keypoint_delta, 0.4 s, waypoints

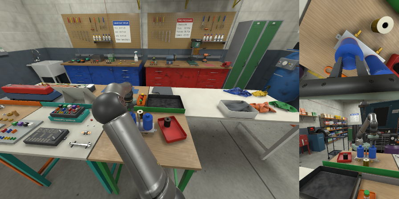R -151 516 591, 0 100 0, 79 0 61, 31. Base. Camera 694, 0 55 84, 100 0 0

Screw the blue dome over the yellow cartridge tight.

R501501500521500524479500476 B500500500
